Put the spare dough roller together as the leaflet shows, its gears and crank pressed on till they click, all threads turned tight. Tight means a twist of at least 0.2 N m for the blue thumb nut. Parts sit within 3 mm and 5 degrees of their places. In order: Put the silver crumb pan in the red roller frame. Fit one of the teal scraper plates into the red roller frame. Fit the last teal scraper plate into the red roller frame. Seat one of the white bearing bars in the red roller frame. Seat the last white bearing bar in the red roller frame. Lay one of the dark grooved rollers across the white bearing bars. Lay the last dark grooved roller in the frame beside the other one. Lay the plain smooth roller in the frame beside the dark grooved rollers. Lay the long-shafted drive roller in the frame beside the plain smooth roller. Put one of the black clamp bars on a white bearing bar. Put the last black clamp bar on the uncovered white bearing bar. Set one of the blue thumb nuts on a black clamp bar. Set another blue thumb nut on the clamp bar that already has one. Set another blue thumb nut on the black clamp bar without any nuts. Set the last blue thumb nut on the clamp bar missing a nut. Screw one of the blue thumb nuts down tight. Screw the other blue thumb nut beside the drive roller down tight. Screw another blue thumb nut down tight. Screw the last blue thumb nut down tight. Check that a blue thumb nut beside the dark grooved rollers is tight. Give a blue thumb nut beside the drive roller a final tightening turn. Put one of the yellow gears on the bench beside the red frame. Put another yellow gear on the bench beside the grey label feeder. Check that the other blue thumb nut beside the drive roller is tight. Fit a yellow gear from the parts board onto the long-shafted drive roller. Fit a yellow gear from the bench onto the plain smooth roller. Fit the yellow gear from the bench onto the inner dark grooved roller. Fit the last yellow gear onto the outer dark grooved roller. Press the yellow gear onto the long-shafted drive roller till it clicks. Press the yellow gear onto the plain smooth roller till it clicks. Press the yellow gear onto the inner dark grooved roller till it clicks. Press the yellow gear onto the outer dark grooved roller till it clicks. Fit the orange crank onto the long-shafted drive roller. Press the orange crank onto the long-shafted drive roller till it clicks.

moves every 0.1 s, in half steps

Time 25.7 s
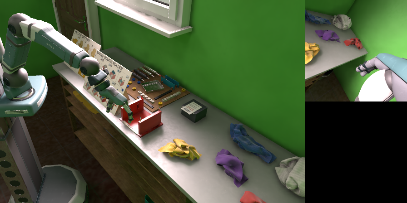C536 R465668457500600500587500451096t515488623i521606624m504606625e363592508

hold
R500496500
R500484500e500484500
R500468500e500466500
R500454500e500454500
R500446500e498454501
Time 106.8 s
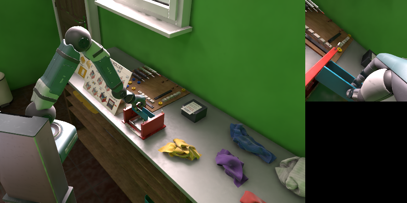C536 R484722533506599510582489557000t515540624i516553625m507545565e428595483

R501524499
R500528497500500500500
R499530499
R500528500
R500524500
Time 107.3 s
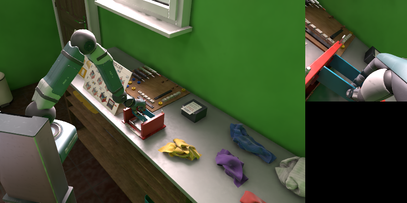C536 R484729532505599510582490556000t515540624i516553625m507545565e432600486

R500516500
R500510500
hold
hold
Rt501505499i501495499
Rt500502500i500498500
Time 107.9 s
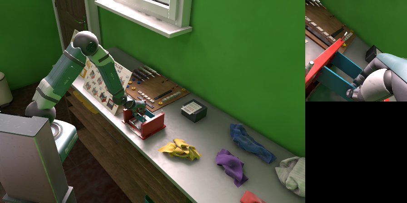C536 R484731533506599510582490556000t515540624i516553625m507545565e433601487

Rt500499500i500501500
Rt500497500i500503500
Rt500495499i499505499
Rt500494499i499507499m500499503
Rt500496500i499505500m500498504
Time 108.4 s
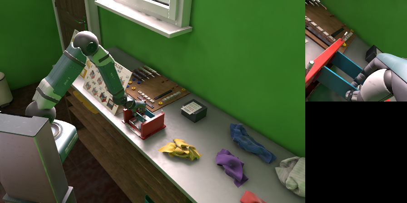C536 R484732533505599510582490556001t515535624i516558625m507544565e433601487

Rm500500503
Rm500500502
Rm500500502
hold
Rm500500502
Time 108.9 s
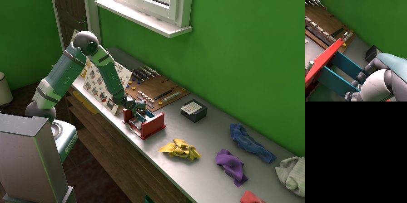C536 R484732533506599510582490556005t515533624i515561626m507543570e433601487

Rm500500502
Rm500500502
Rm499500502
Rm499500502
R500496500m500500502
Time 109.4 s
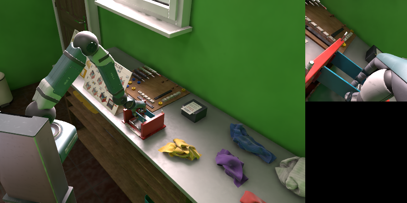C536 R484732533506599510582490556005t515533624i515561626m506543573e433601487

R500476500
R497454503499496499500
R483442520492478489500
R468444539483458477500
R455452555478442466500
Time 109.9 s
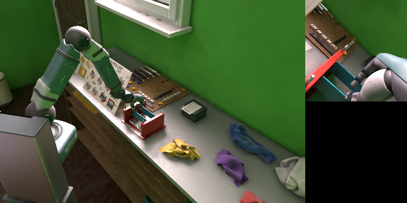C536 R481721536512599506572487568005t515533624i515561626m507543574e426595484

R447460560477438461500
R451470553481446466500
R463478539485460473500
R478488521492478486500
R490496510
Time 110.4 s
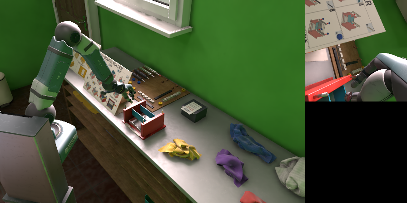C536 R473714546537593501535485592005t515533624i515561626m507543574e418591485

hold
R499500501500500500500
hold
hold
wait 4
B500500504
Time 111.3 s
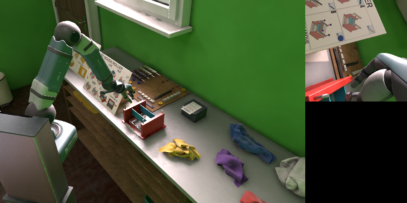C536 R472713547537593501534486593005t515533624i515561626m507543574e417591485

B500500512
B500500521
R499500501 B500500530
B500500538
B500500546
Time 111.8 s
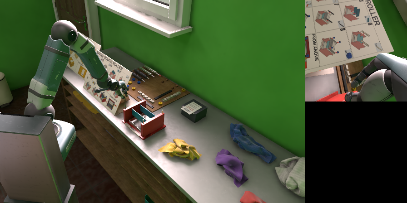C536 R461713555537593505525486596005t515533624i515561626m507543574e413591488

B500500553
B500500560
R498500501 B500500566
B500500571
R498500501500500500500 B500500576
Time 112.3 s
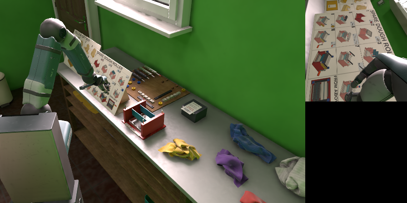C536 R435713569535593512505486599005t515533624i515561626m507543574e401591493

B500500580
B500500584
B500500586
B500500587
B500500587
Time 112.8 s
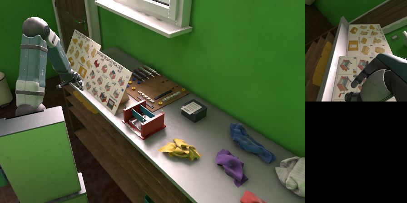C536 R389713578529593523472486595005t515533624i515561626m507543574e383591496

B500500588
B500500587
B500500584
B500500580
B500500576
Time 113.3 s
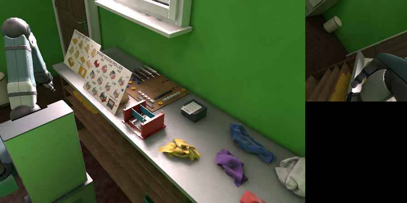C536 R346713573521593530445486582005t515533624i515561626m507543574e365591493

B500500571
B500500566
B500500560
B500500554
B500500546
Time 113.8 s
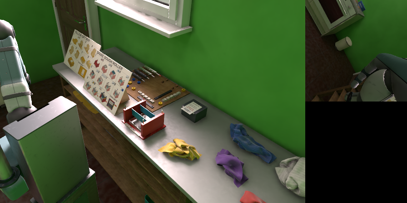C536 R316713562514593534428486568005t515533624i515561626m507543574e352591487

R500500500 B500500538
R502500501 B500500529
B500500520
B500500512
R502500501 B499500505
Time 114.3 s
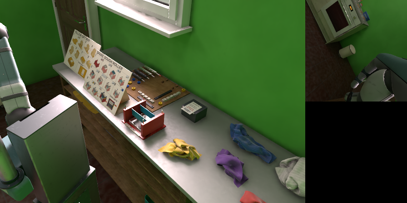C536 R307713556511593535423486562005t515533624i515561626m507543574e347591484

B493500501
B483500499
B473500499
R504496497 B463500499
B455500500
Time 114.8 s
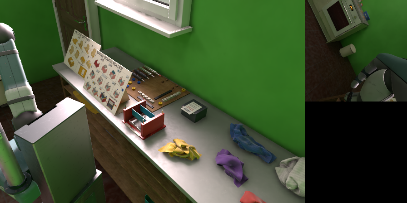C536 R315714551511593535423486563005t515533624i515561626m507543574e356591479

B447500500
B440500500
B434500500
B430500500
B428500500
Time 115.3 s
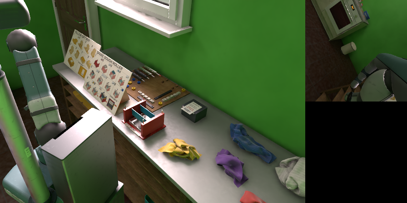C536 R345713533511593535423486563005t515533624i515561626m507543574e382591463

B427500500
B428500500
B430500500
B433500500
B438500500
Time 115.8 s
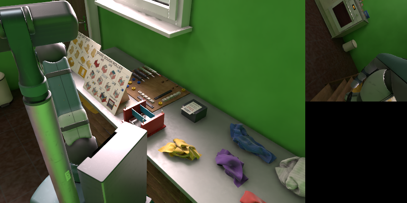C536 R376713514511593535423486562005t515533624i515561626m507543574e414591444

B444500500
B451500500
B460500500
B469500500
B479500500
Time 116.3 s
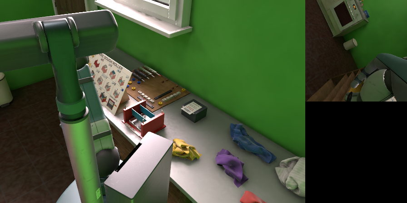C536 R395713503511593535423486562005t515533624i515561626m507543574e434591432

B489500500
B497500498
B500500493
B500500485
B500500477
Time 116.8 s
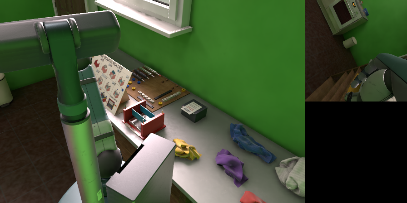C536 R400713504512593535425486565005t515533624i515561626m507543574e438591431

B500500470
B500500463
R502500501 B500500457
B500500450
R502500501 B500500444
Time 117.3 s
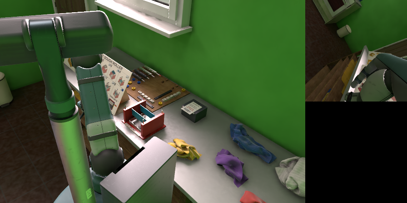C536 R416713513517593533434486574005t515533624i515561626m507543574e445591435

B500500438
R500500500500500500500 B500500433
R502500500 B500500429
B500500425
B500500421
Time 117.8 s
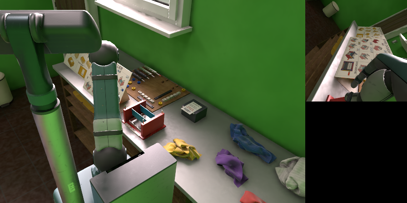C536 R454713523525593527456486589005t515533624i515561626m507543574e459591440

B500500417
B500500414
B500500413
B500500412
B500500411
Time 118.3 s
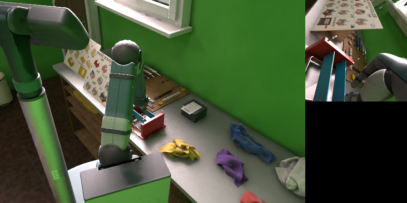C536 R493713523532593519482486597005t515533624i515561626m507543574e477591442

B500500410
B500500411
B500500413
B500500415
B500500417
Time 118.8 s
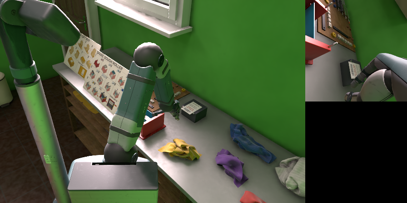C536 R540713507536593507517486598005t515533624i515561626m507543574e496591438

B500500420
B500500424
B500500429
B500500433
B500500438
